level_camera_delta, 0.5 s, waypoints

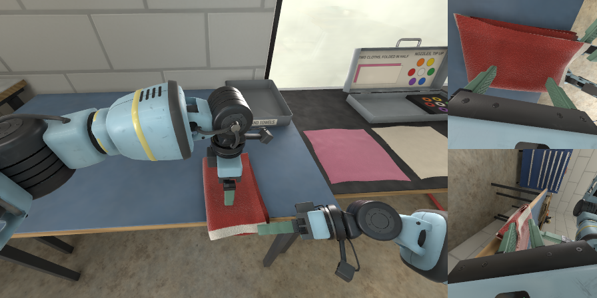R 92 417 161, -94 35 3, -33 -87 -37, 25. L 8 387 269, 0 100 0, 6 0 -100, 100. Base. Head -4 45. Camera 1243, 0 71 71, 100 0 0

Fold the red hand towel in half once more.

R522488494499502490517 L500500500 B500500500
